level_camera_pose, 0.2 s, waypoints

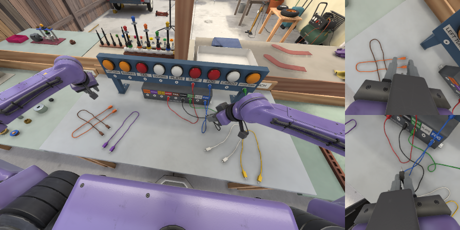R 185 461 295, -32 86 39, 78 0 62, 12. L -424 432 451, -27 87 42, 84 0 54, 30. Base. Head 7 56. Camera 623, 0 83 56, 100 0 0
R546615324468586539578500562012 L394608363473587542584500554030 B500500500 E500500

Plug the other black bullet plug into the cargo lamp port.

R559613335479587546591499542000
